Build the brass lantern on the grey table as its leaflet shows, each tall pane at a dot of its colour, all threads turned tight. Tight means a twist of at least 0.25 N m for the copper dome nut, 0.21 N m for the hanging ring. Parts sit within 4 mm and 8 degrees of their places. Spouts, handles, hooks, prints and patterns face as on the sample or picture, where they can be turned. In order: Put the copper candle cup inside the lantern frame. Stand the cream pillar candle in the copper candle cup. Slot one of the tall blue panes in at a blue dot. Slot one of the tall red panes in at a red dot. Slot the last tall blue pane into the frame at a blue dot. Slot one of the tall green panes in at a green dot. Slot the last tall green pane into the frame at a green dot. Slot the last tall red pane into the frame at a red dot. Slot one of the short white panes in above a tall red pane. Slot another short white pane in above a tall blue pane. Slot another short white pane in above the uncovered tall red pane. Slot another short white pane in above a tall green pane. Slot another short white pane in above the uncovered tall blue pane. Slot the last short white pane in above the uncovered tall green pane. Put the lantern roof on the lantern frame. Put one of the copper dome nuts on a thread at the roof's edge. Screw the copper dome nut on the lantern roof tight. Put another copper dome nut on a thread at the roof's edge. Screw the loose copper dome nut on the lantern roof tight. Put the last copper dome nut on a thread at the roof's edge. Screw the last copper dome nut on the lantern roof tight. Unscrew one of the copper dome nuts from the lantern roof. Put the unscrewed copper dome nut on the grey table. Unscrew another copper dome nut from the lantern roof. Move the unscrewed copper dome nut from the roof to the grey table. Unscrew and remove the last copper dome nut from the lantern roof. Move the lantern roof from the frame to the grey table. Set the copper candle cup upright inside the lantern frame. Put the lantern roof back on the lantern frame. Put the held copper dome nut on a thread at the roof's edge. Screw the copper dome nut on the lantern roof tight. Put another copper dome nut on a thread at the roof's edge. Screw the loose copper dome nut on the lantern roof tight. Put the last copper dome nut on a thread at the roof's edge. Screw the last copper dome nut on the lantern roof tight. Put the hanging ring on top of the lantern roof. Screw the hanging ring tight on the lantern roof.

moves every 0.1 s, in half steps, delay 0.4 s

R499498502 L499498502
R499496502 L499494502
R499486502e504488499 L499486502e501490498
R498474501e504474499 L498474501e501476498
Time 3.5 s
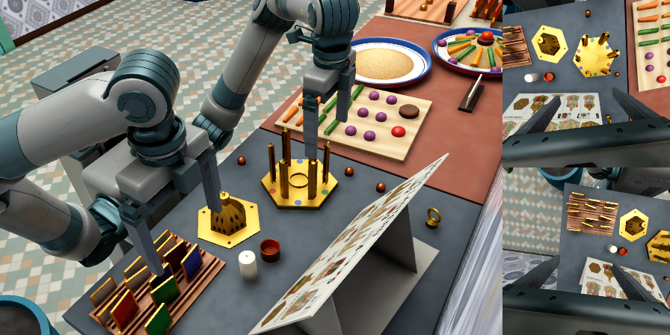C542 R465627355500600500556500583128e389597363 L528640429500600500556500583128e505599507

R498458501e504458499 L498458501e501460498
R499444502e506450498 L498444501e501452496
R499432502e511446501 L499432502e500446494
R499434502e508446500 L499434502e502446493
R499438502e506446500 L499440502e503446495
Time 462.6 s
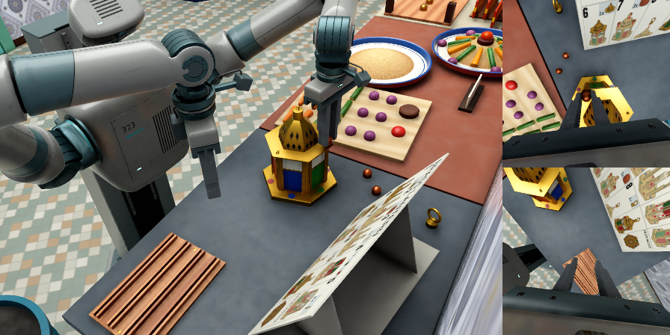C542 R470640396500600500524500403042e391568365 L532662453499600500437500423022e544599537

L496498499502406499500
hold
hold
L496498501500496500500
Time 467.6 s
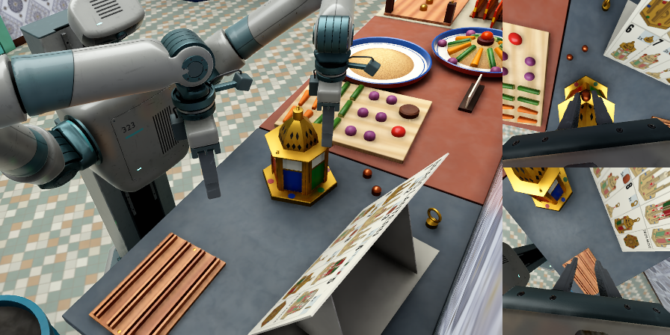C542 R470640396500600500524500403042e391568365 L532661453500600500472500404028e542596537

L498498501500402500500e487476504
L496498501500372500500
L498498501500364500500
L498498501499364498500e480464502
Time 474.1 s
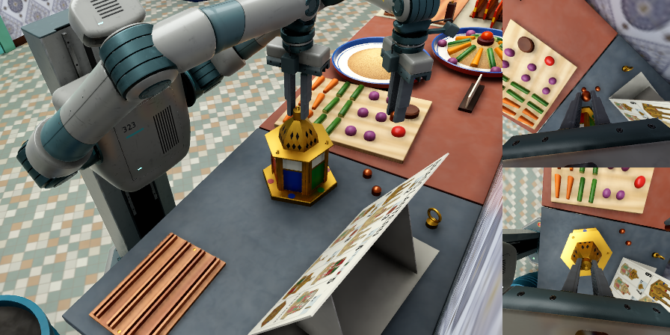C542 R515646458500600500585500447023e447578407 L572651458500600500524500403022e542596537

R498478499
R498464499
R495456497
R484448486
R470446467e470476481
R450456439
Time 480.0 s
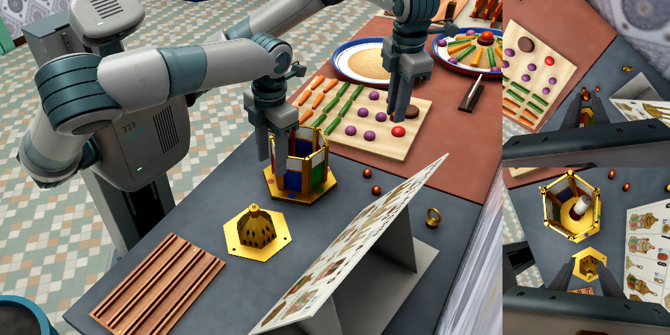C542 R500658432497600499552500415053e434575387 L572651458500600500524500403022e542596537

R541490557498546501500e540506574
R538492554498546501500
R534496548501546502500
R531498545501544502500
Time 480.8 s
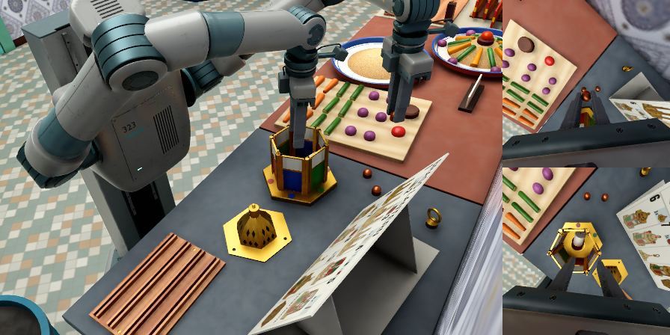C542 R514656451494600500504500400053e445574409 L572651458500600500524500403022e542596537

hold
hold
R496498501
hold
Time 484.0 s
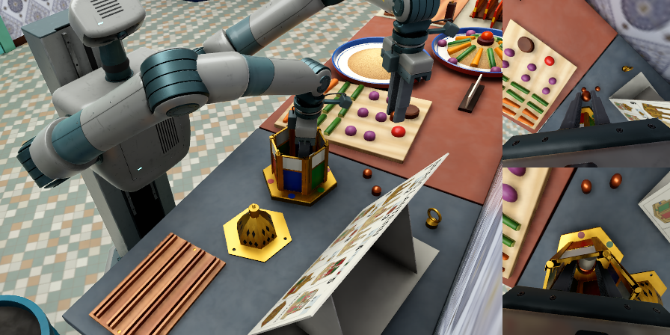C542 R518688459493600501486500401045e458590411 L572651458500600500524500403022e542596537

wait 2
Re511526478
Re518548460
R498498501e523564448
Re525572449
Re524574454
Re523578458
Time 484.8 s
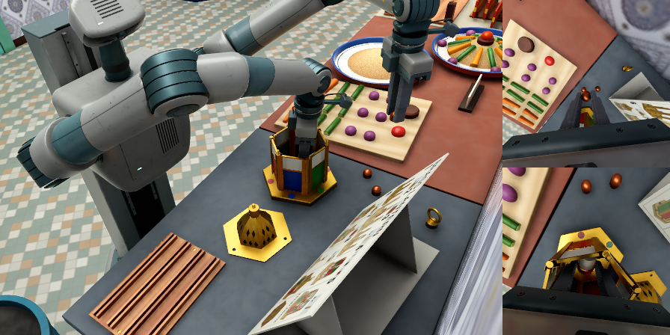C542 R518688459493600501486500401045e459593408 L572651458500600500524500403022e542596537

Re523582462
R498498499499500498500e518572468
R498496499500504492500e509548473
R496496499499506488500
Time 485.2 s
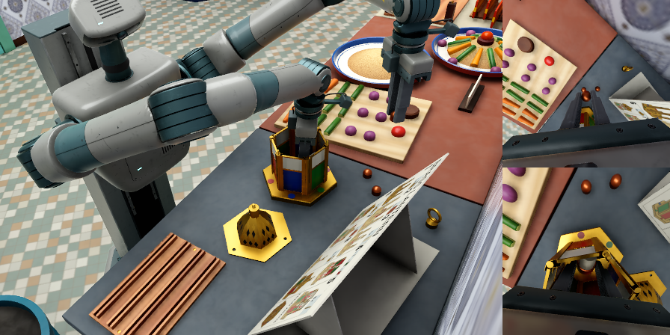C542 R518688459493600501486500401045e462601401 L572651458500600500524500403022e542596537

R496496499497508482500
R496494499496510480500
R495494497496510478500
R495496497495512476500
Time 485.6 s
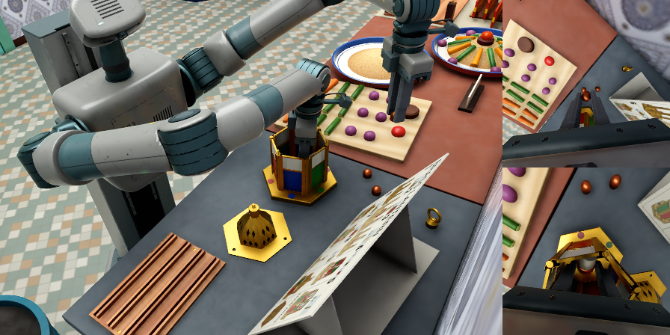C542 R518688459494600501486500401045e465612396 L572651458500600500524500403022e542596537

R495498495495512476500e487482489
R495498497493512477500
R496500495494512479500
R497500497494510479500
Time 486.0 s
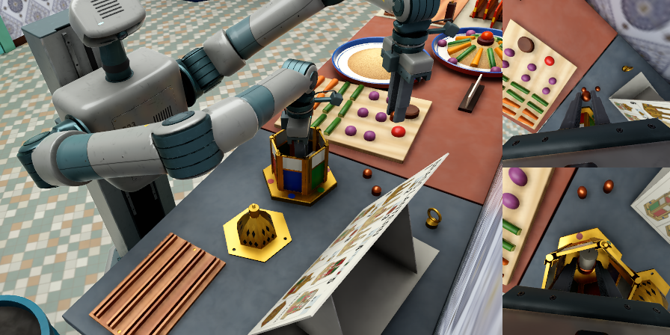C542 R518688459507600499480500402045e462608392 L572651458500600500524500403022e542596537

R497500497495508483500
R498500499496506487500
hold
hold
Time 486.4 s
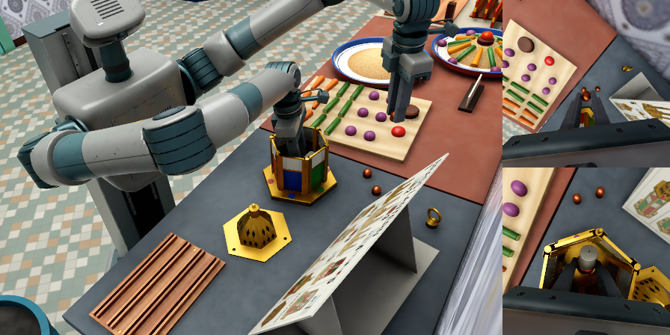C542 R518688458518598495474500403045e460606391 L572651458500600500524500403022e542596537

hold
hold
R498498499500500500509
hold
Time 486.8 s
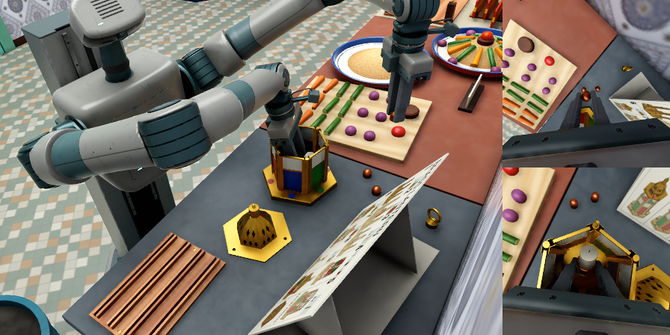C542 R517688458526596492470500405045e459603392 L572650458500600500524500403022e542596537

R496500499
R494500502
R490504503501500502500
R488504503501500504500
R487506504502500506500
R487508504502500506509
R488508503502500506500
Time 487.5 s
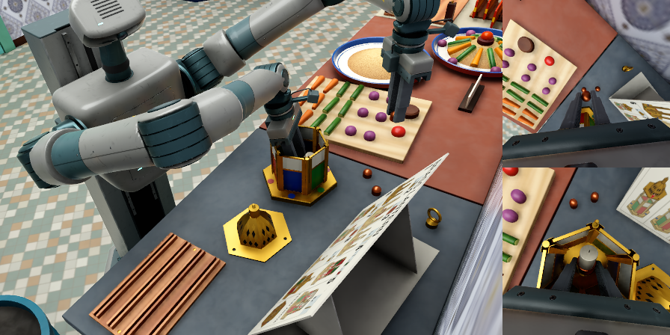C542 R517689458526596492470500405045e459603392 L572651458500600500524500403022e542596537

R488510503
R492508500501500504500
R494506500
R496504499501500502500
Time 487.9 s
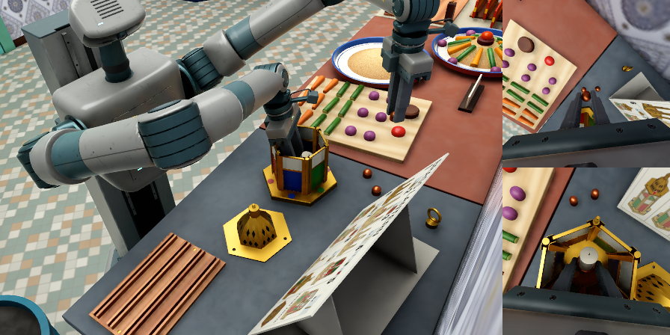C542 R516689458524597492469500405045e459603392 L572651458500600500524500403022e542596537

hold
hold
hold
R496502501
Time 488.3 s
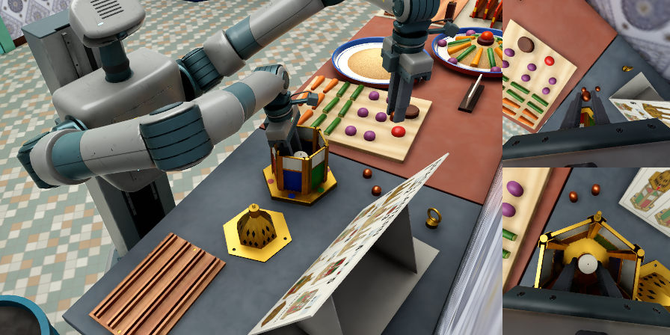C542 R515690458522597493469500405045e459604392 L572651458500600500524500403022e542596537

R498504501
hold
hold
R498502501500500500510
R498500501500500500507
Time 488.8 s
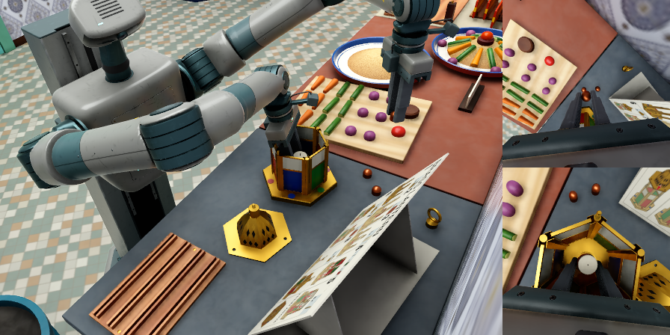C542 R515691458522597493469500405045e460604391 L572651458500600500524500403022e542596537

hold
R498492499501500502500
R498480499505500509500
R499464498507500517500
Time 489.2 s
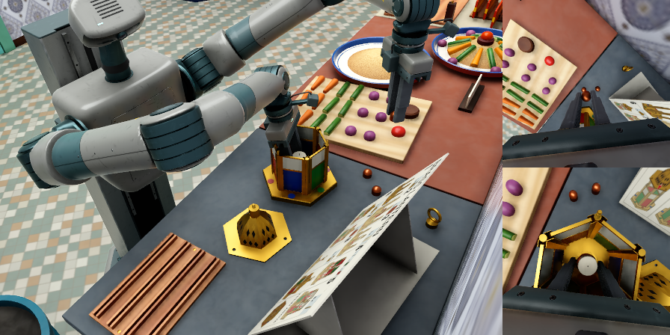C542 R515691459522597493470500405055e460605392 L572651458500600500524500403022e542596537

R501450498510500526500
R500436500509500531500
R498422501508500529500
R498406501505500519500
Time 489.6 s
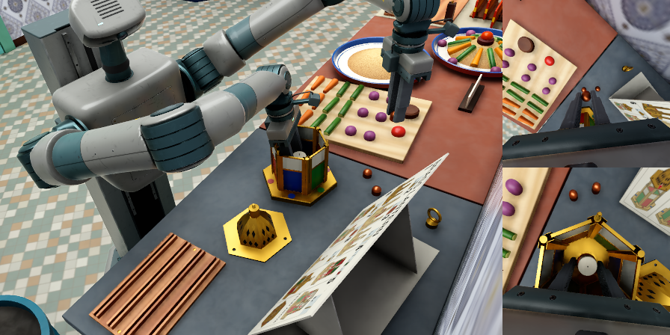C542 R515690458519598494470500405052e460605391 L572650458500600500524500403022e542596537

R498394501505500509500
R496390501
R496400501
R496418499
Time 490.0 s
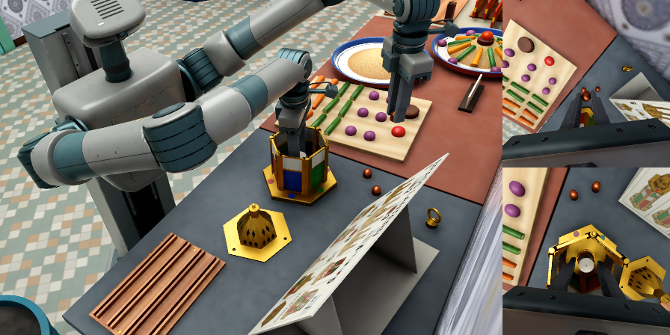C542 R515679458503600499469500405052e461605392 L572651458500600500524500403022e542596537

R494434493
R490446486500498500490
R478458467500492500500
R465472450500484500500
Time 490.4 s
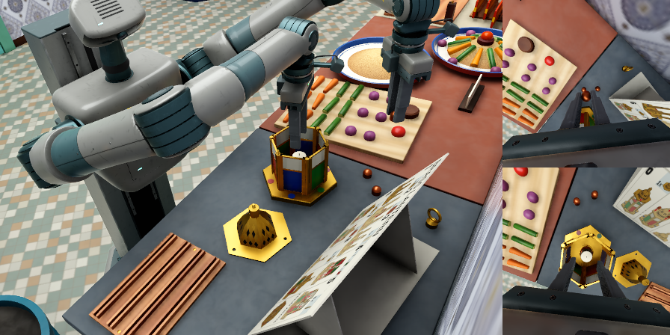C542 R515662458501600500470500405052e458599395 L572650458500600500524500403022e542596537

R454488434500472500500
R450502425500462500500
R443514416498456501500
R439524407498454501500
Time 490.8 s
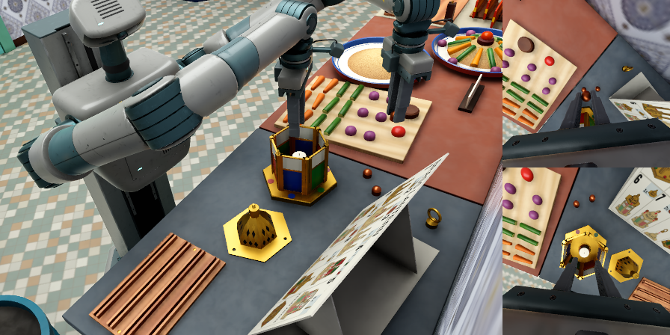C542 R513653454501600500473500404042e454594392 L572651458500600500524500403022e542596537

R433528403500454500500
R432532399501454502500
R434534404501454502500
R440536411499456502500
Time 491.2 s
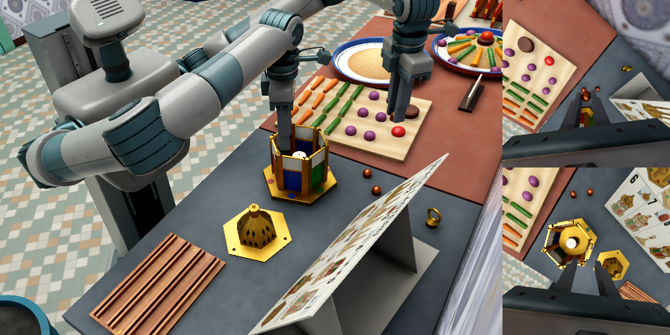C542 R506654443501600500492500400042e449596382 L572651458500600500524500403022e542596537

R447540422498460501500
R454542432500468500500
R465546450500480500500
R474542466
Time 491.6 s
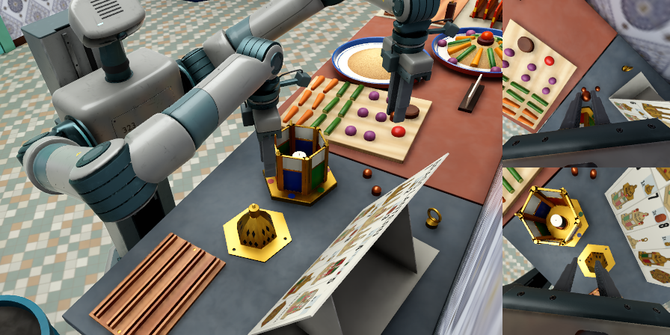C542 R495660427501600500519500402042e440603365 L572651458500600500524500403022e542596537

R485530483e489516484
hold
hold
R498500499
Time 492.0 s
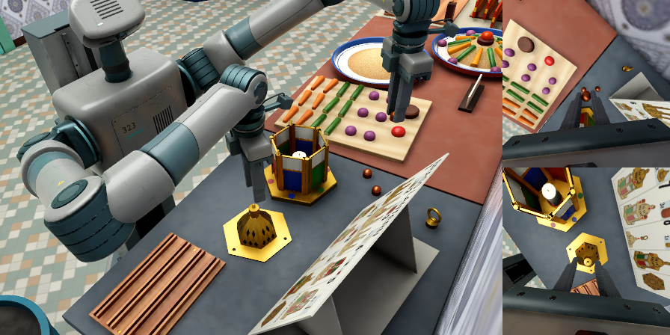C542 R488668415501600500536500407042e431612353 L572651458500600500524500403022e542596537

hold
hold
hold
R496516499
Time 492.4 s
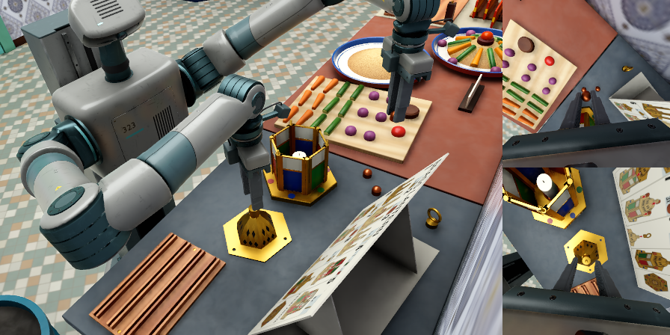C542 R487670415500600500536500407042e431612352 L572651458500600500524500403022e542596537

R496536499
R496552499
R496552499
R496536499
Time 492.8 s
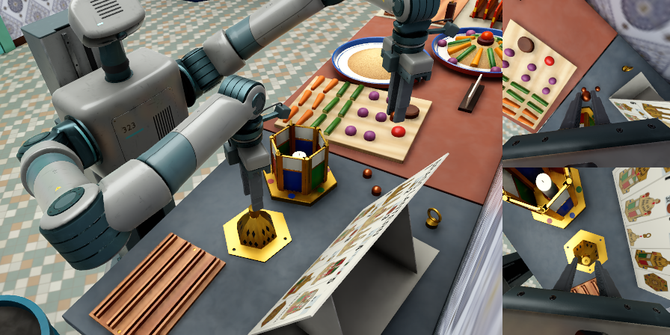C542 R487671414500600500536500407042e430612352 L572651458500600500524500403022e542596537

hold
R498504501500500500500
hold
R498500501500500500460
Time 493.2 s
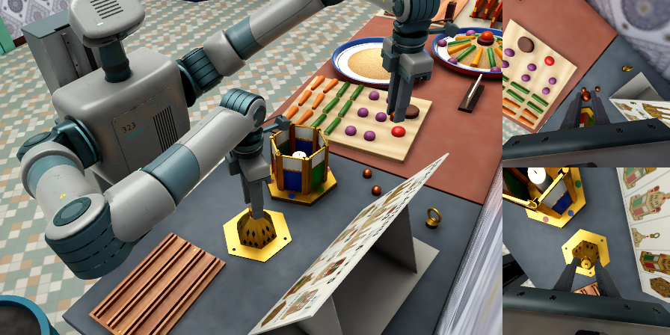C542 R487678414500600500536500407042e431616351 L572651458500600500524500403022e542596537

R498500501500500500460
R498500501500500500460
hold
hold
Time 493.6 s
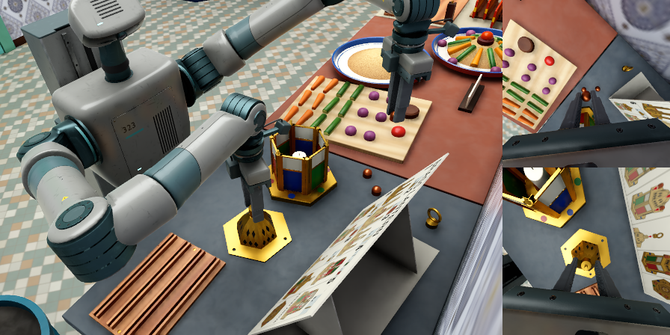C542 R487680414500600500536500407042e431618350 L572651458500600500524500403022e542596537

hold
R496480499
R496458501
R499420502
R502390506
R505370511
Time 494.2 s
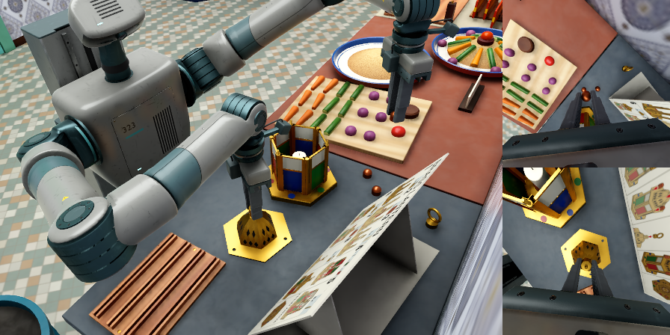C542 R487680414500600500536500407023e432618350 L572651458500600500524500403022e542596537

R509362516
R514364529e508420552
R522370540e506402567
R533384559e517404582
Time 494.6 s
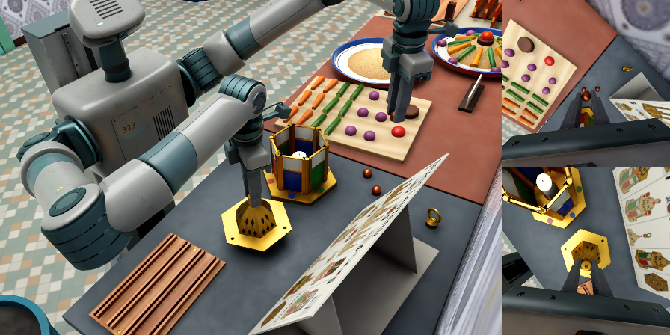C542 R487667415500600500536500407023e431612352 L572651458500600500524500403022e542596537

R544402575e535422594
R556432594e558452602
R565462604e569472605
R571484613
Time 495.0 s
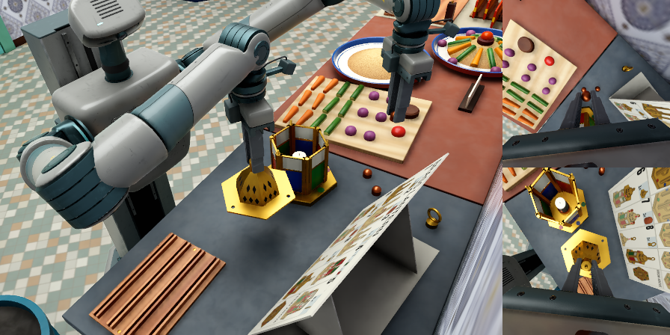C542 R490646419499600500536501407023e432599360 L572651458500600500524500403022e542596537

R572496615
R569504613
R565514606499498498500
R551522583
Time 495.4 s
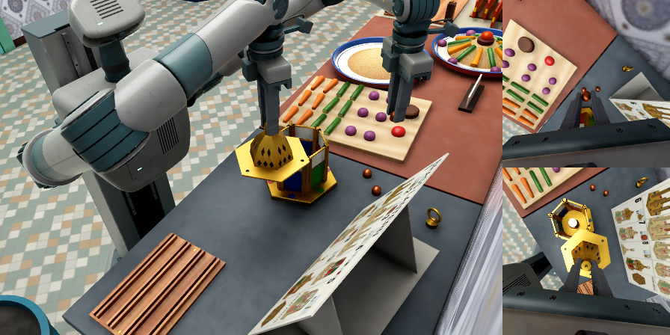C542 R502635437499600500536500407023e442587381 L572651458500600500524500403022e542596537

R532528555
R514520527
R503510510
hold
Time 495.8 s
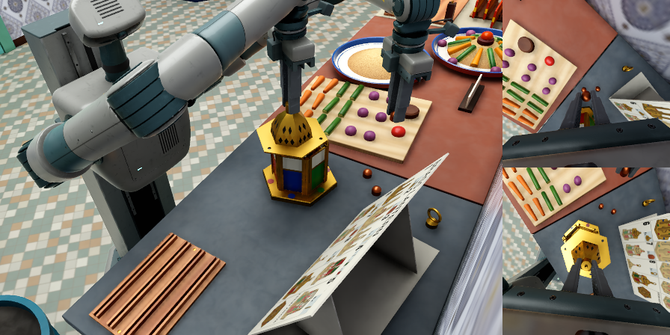C542 R512636453499600500536500407023e451587395 L572651458500600500524500403022e542596537

hold
hold
R498506501
R498516501502502499500
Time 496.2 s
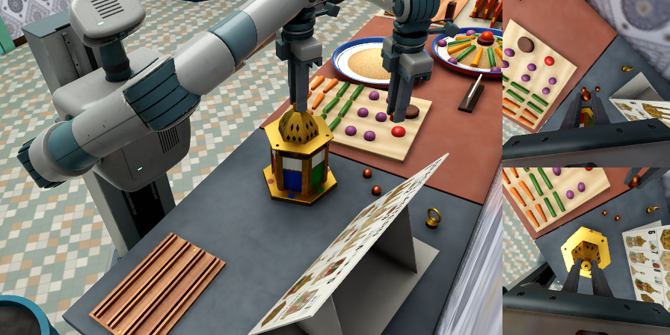C542 R515640458500600500537500407023e455589401 L572651458500600500524500403022e542596537

R496522501
R496522499
R496520499
R498518499
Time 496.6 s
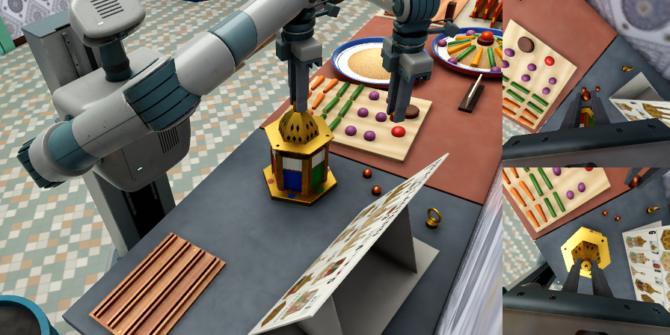C542 R515640459500600500537500407023e455590401 L572651458500600500524500403022e542596537

R498512501
hold
hold
R496500499500500500519
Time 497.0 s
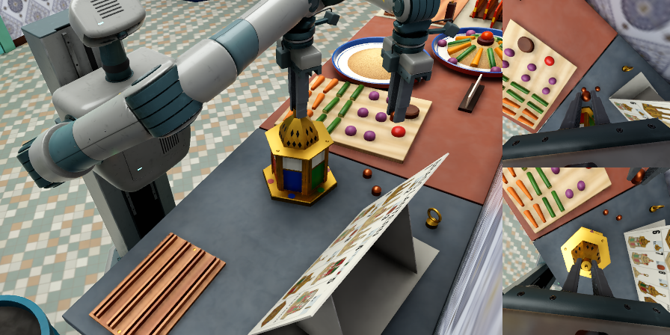C542 R515644459500600500536500407023e456591399 L572651458500600500524500403022e542596537

hold
R496500499
hold
R496496501
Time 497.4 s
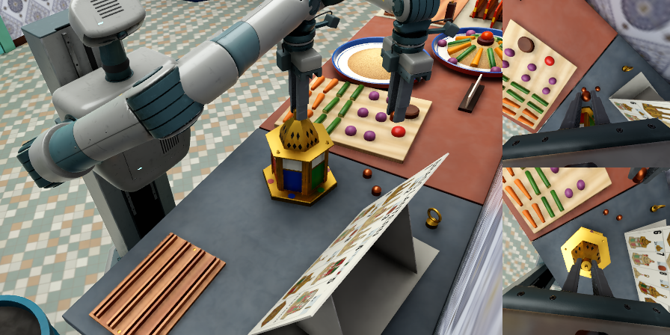C542 R516646459500600500536500407029e456592399 L572651458500600500524500403022e542596537

R496478501
R495456497
R483430484
R469416463
R444428435
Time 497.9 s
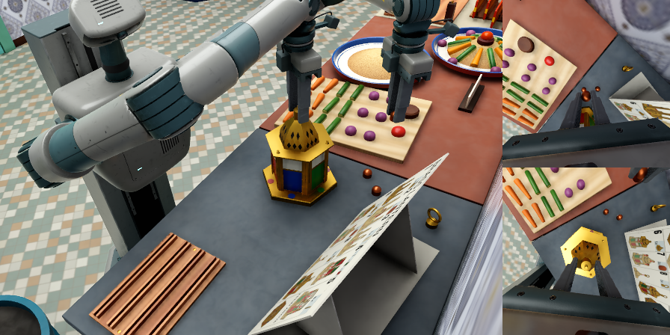C542 R515646459500600500536500407042e456592399 L572651458500600500524500403022e542596537

R427452410
R414480395
R411496390 L496496499
R409504391 L481494497500498500500
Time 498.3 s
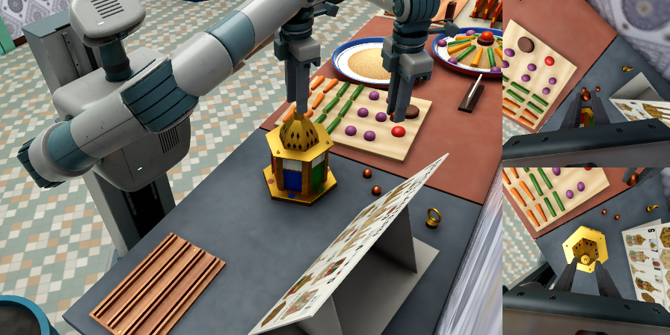C542 R514637457500600500536500407042e453588399 L572651458500600500524500403022e542596537

R407506391e414506395 L460490497500496500500
R407508391e397492407 L425482492500492500500
R406508389e392492412 L395476488500488500500
R406508389e393504414 L373472486500484500500
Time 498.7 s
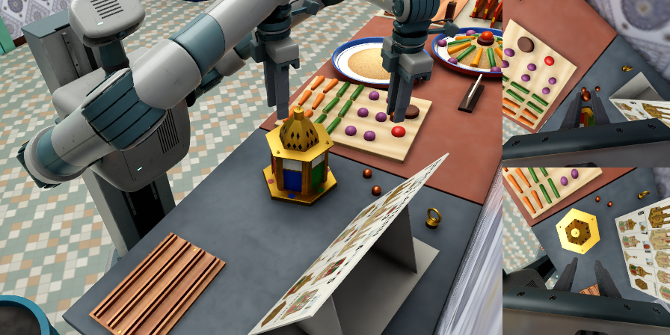C542 R500631439501600500536500407042e439586378 L572651458500600500524500403022e542596537

R409508391 L365472484500484500500
R411516392 L365480484501482502500
R417522399 L373490484501482502500
R434530421 L399504489e482472486
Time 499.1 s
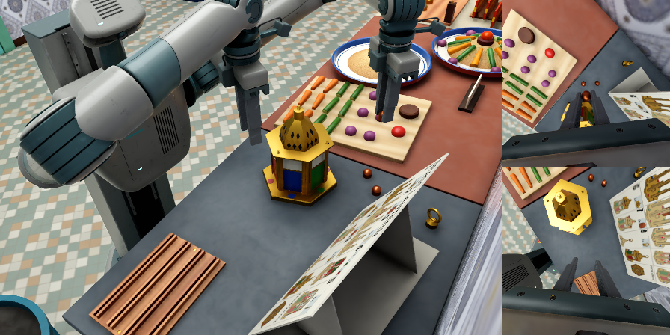C542 R485633420501600500536500407042e421585363 L560648456500600499529499404022e539592539

R454532448 L429514493
R476524474 L462516498501498502500
L484510500
hold
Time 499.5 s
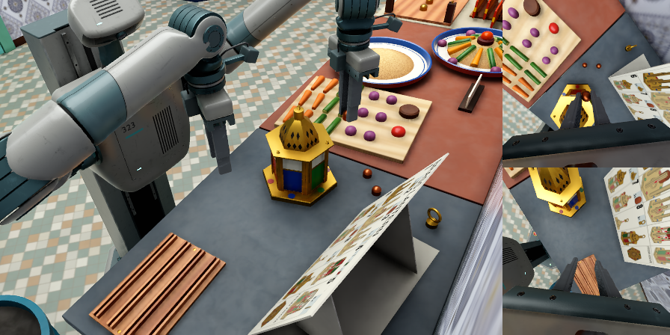C542 R473635405500600501536500407042e409589352 L541645454501600499537499407022e536587539

hold
hold
L498512501
L498530501
